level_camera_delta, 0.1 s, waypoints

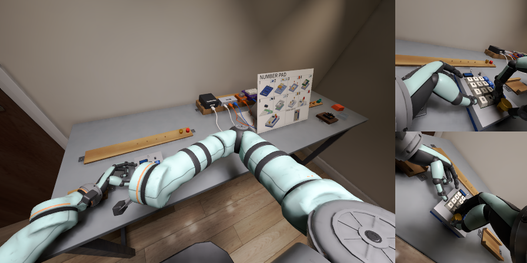R -115 438 192, 0 100 -1, -41 1 91, 13, tips 12 26 104, 20 52 106, 5 52 105. L -189 455 227, 80 50 34, 39 0 -92, 38, tips 16 -5 105, 15 -73 106, 6 -37 61. Base. Camera 490, 6 70 71, 100 -8 0

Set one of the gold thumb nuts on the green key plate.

R501500501502509499487t501505499i499496499m500498499 L501504500499500501499t496500500i497500500m500500500 B500500500
